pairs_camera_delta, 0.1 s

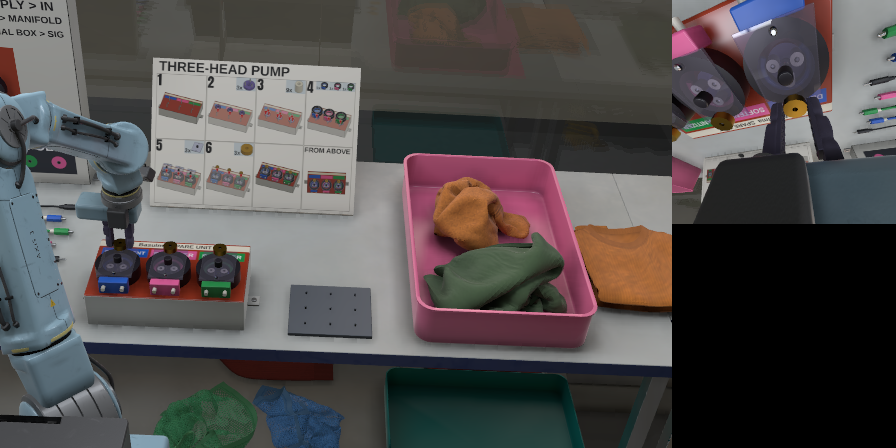R -370 29 1660, -6 79 61, -100 -9 3, 23. Camera 1177, 5 -79 -61

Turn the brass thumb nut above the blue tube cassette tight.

position x=-2 y=+3 z=-4 rotation rx=-1.3 ry=+21.0 rz=+16.1 grip=-23
